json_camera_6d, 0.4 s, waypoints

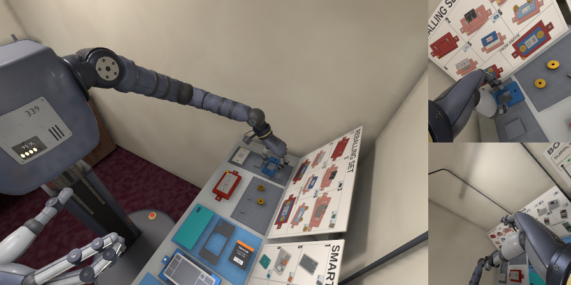R -184 107 289, 59 -59 55, 81 44 -39, 96, tips 15 -12 123, 21 106 124, 4 106 125, -13 107 122, -28 104 102. L 247 91 850, 6 71 70, -83 -35 43, 36, tips 14 -21 124, 24 -70 126, 6 -73 125, -10 -42 56, -22 -41 51. Camera 739, -5 -71 -70
{"right": {"position": [-0.184, 0.107, 0.289], "rotation": [0.015, -0.675, -0.738, 0.809, 0.442, -0.388], "gripper": 0.096, "thumb": [0.015, -0.012, 0.123], "index": [0.021, 0.106, 0.124], "middle": [0.004, 0.106, 0.125], "ring": [-0.013, 0.107, 0.122], "little": [-0.028, 0.104, 0.102]}, "left": {"position": [0.247, 0.091, 0.850], "rotation": [-0.556, 0.605, -0.569, -0.829, -0.354, 0.433], "gripper": 0.036, "thumb": [0.014, -0.021, 0.124], "index": [0.024, -0.070, 0.126], "middle": [0.006, -0.073, 0.125], "ring": [-0.010, -0.042, 0.056], "little": [-0.022, -0.041, 0.051]}}

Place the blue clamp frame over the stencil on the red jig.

{"right": {"position": [-0.184, 0.107, 0.289], "rotation": [0.016, -0.675, -0.737, 0.808, 0.443, -0.388], "gripper": 0.096, "thumb": [0.015, -0.012, 0.123], "index": [0.021, 0.106, 0.124], "middle": [0.004, 0.106, 0.125], "ring": [-0.013, 0.107, 0.122], "little": [-0.028, 0.104, 0.102]}, "left": {"position": [0.160, 0.107, 0.832], "rotation": [-0.544, 0.606, -0.580, -0.837, -0.346, 0.424], "gripper": 0.021, "thumb": [0.016, -0.034, 0.121], "index": [0.023, -0.064, 0.124], "middle": [0.006, -0.067, 0.123], "ring": [-0.010, -0.042, 0.056], "little": [-0.021, -0.041, 0.051]}}
